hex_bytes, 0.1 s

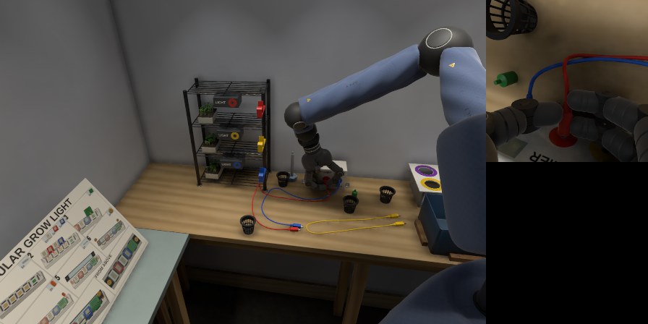R 287 782 996, 36 93 -1, -92 36 15, 4, tips 0 -15 157, 15 9 159, -15 13 160. Base. Camera 820, -3 55 84, 100 5 0

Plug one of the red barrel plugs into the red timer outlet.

7E97FD7F8800800800FFF800800800800800800800800800800800800
